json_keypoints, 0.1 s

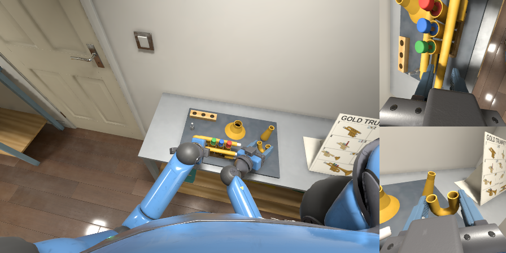R 375 -379 142, 50 -84 -21, -73 -54 42, 59. L 417 -122 122, 42 -35 -84, -79 31 -53, 34. Base. Camera 99 -12 831, 53 -9 -84, -16 -99 0
{"right": {"points": [315.2, -278.2, 166.8, 403.9, -357.9, 124.9, 345.8, -400.5, 158.3]}, "left": {"points": [366.6, -79.9, 222.8, 395.8, -114.0, 108.3, 438.2, -130.6, 136.6]}, "base": [0.0, 0.0, 0.000]}

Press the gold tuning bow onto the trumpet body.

{"right": {"points": [286.5, -276.8, 136.2, 373.3, -357.7, 95.5, 333.9, -392.5, 147.1]}, "left": {"points": [366.6, -80.0, 222.8, 395.8, -114.0, 108.3, 438.3, -130.6, 136.6]}, "base": [-0.1, 0.0, 0.000]}
